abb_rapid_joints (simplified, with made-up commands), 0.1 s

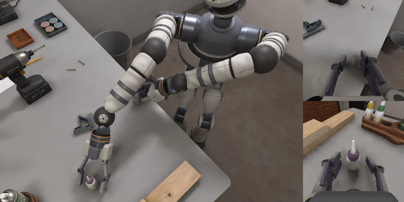R joints 131 -6 -31 62 95 -26 -76, 709 -304 33, 79 2 -62, 2 -100 0, 70. L joints 138 -12 59 89 -20 -16 141, 324 -262 30, -3 -71 -70, -100 4 0, 40. Torso joints 411. Camera 870 -56 858, -54 -15 -83, -27 96 1
T_ROB_R: MoveAbsJ [130.6,-5.6,-31.2,62.1,95.4,-26.1,-76.5], v10, fine, tool0;
T_ROB_R: g_MoveTo 69.7;
T_ROB_L: MoveAbsJ [137.5,-12.2,59.0,88.9,-20.2,-15.6,140.9], v10, fine, tool0;
T_ROB_L: g_MoveTo 39.8;
Set_torso [411.3];

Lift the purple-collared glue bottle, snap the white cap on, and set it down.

T_ROB_R: MoveAbsJ [130.2,-5.5,-31.2,61.5,95.5,-25.9,-76.5], v30, fine, tool0;
T_ROB_L: MoveAbsJ [137.5,-12.4,58.9,89.0,-20.2,-15.3,141.0], v20, fine, tool0;
